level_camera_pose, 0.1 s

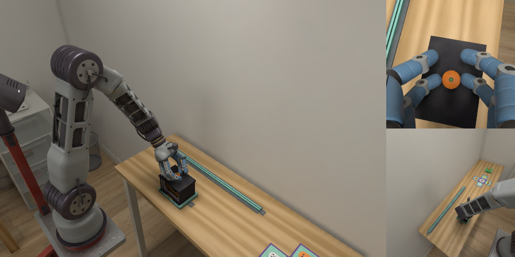R -62 821 817, 50 80 -34, -56 0 -83, 27, tips 18 -23 146, 18 21 146, -18 21 146, -18 -21 146. Camera 1767, 0 58 81, 100 1 0
R485705454550580466444500417027t500500500i500500500m500500500r500500500

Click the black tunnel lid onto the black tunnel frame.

R485706454550580466444500417036t500497500i500505501m500507501r500493501
